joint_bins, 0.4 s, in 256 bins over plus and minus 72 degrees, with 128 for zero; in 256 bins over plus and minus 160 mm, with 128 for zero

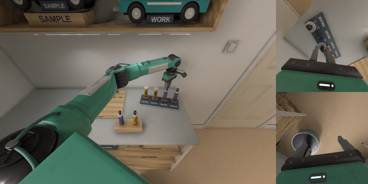R joints 11 78 -16 126 -102 93 -142, 413 -429 145, 0 0 -100, 0 -100 0, 110. L joints 82 19 -80 54 80 -92 105, 771 165 163, -1 0 -100, -94 33 1, 25. Torso joints 660. Base. Head 31 41. Camera 128 41 659, 64 38 -66, 51 -86 0

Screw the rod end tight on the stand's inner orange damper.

128 128 128 128 128 128 128 255 126 128 132 128 125 127 175 0 128 128 128 128 128 128
